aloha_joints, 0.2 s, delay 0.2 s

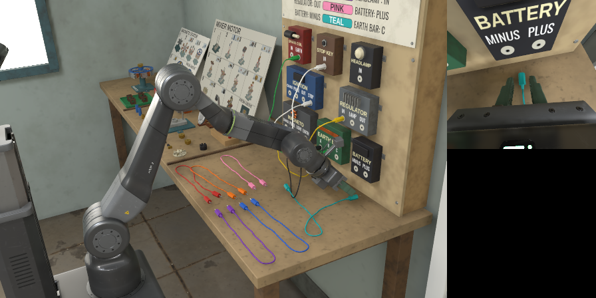R joints 7 39 76 2 19 -2, 741 -153 843, 71 -8 -70, -12 -99 0, 28. Torso joints 261. Base. Camera -46 -1096 1541, 36 83 -42, 91 -42 -6
[0.131, 0.689, 1.334, 0.030, 0.328, -0.034, 0.25, 0.261, 0.000, 0.000, 0.000]

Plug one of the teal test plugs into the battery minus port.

[0.128, 0.740, 1.317, 0.010, 0.299, -0.019, 0.25, 0.261, 0.000, 0.000, 0.000]
